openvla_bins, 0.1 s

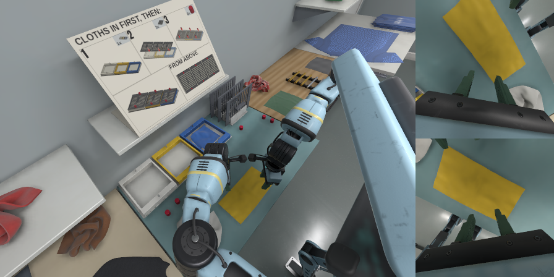R 236 179 780, -7 65 76, 6 -75 65, 44. L 87 188 790, 27 67 70, -7 73 -68, 46. Base. Camera 821, -9 -64 -76

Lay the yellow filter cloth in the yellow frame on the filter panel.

127 132 126 132 135 140 103 132 127 130 131 137 139 107 128 128 128
